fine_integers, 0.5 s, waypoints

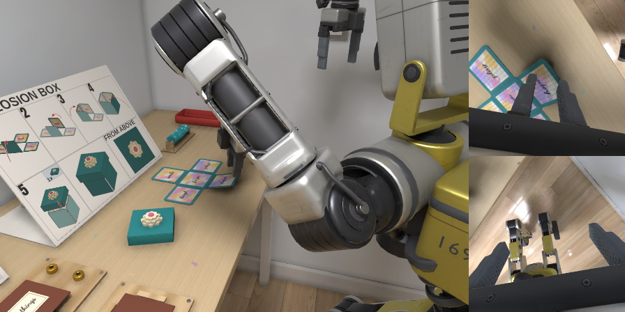R 358 -187 292, 0 0 -100, 0 -100 0, 110. L 432 85 51, 23 -8 -97, -92 29 -24, 29. Base. Camera -167 557 462, 70 -55 -45, -62 -78 0
35818,-18708,29183,-31410,1,4,11000,43241,8519,5140,-17629,24058,-3014,2929,0,0,0

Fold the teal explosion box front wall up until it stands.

35822,-18711,29179,-31408,0,-9,11000,41092,7429,4833,-21755,13502,-4027,2129,-20,2,2
